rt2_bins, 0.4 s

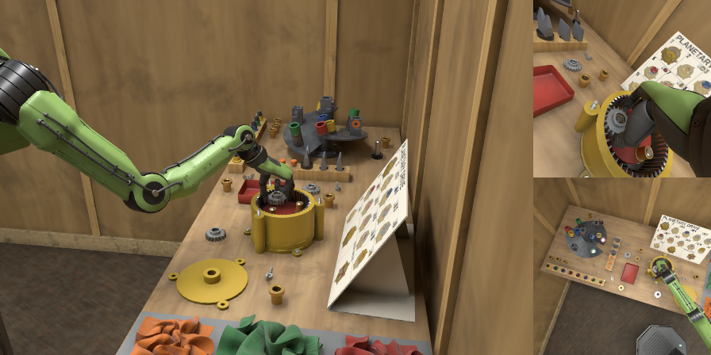R 623 -384 104, 1 2 -100, 76 -65 -1, 31, tips 16 15 125, 15 77 125, 7 45 63, -10 44 55. Base. Camera -360 -1190 782, 68 59 -44, 64 -77 -2

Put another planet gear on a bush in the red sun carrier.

0 128 128 124 129 127 127 212 128 128 128 128 128 128 128 128 128 128 128 128 128 128 128
